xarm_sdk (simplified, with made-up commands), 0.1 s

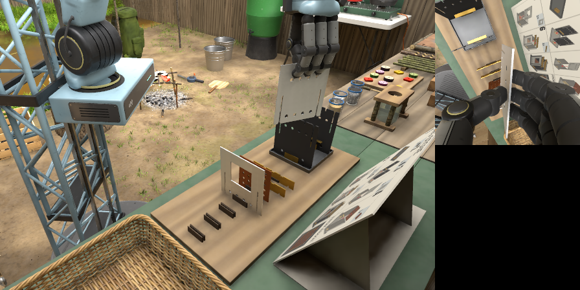R 639 -145 358, 6 -14 -99, 45 -88 15, 0, tips 0 -10 175, 30 9 178, 0 9 178, -30 9 178. Camera 493 -876 610, -6 83 -55, 100 8 1
arm.set_servo_cartesian([639.3, -144.8, 358.3, 171.4, 0.6, 27.3])
arm.set_gripper_position(0)
arm.move_thumb(0.0, -10.4, 175.3)
arm.move_index(30.3, 9.4, 177.6)
arm.move_middle(0.0, 9.1, 177.9)
arm.move_ring(-30.3, 8.9, 178.0)

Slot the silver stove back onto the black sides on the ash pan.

arm.set_servo_cartesian([684.8, -92.7, 348.2, 172.2, -0.1, 42.4])
arm.move_thumb(0.0, 15.8, 160.5)
arm.move_index(30.3, -3.8, 171.6)
arm.move_middle(0.0, -4.4, 171.7)
arm.move_ring(-30.3, -4.9, 171.3)
